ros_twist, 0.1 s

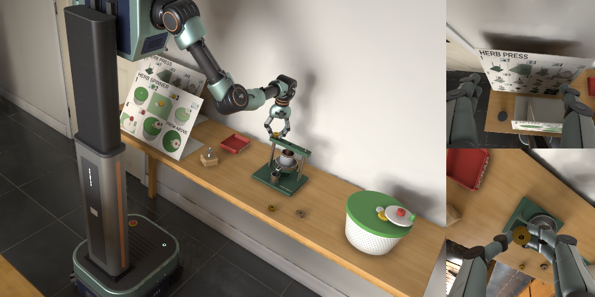R 447 -477 972, 1 0 -100, 58 -82 1, 18, tips 0 -19 145, 12 18 146, -12 16 146. L 440 261 1162, 50 2 -87, 5 -100 0, 126, tips 0 75 145, 12 -74 147, -12 -74 147. Base. Camera -927 -1119 1862, 70 46 -55, 60 -79 10

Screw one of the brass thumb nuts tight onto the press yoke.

right_twist: {linear: {x: 0.004, y: -0.001, z: -0.001}, angular: {x: -0.01, y: 0.00, z: -2.20}}
right_gripper: {position: 0.004}
right_thumb: {thumb_x: 0.000, thumb_y: 0.000, thumb_z: 0.000}
right_index: {index_x: 0.000, index_y: 0.000, index_z: 0.000}
right_middle: {middle_x: 0.000, middle_y: 0.000, middle_z: 0.000}
left_twist: {linear: {x: 0.002, y: 0.003, z: -0.001}, angular: {x: 0.00, y: 0.00, z: 0.00}}
left_gripper: {position: 0.126}
left_thumb: {thumb_x: 0.000, thumb_y: 0.000, thumb_z: 0.000}
left_index: {index_x: 0.000, index_y: 0.000, index_z: 0.000}
left_middle: {middle_x: 0.000, middle_y: 0.000, middle_z: 0.000}
cmd_vel: {linear: {x: 0.000, y: 0.000}, angular: {z: 0.00}}
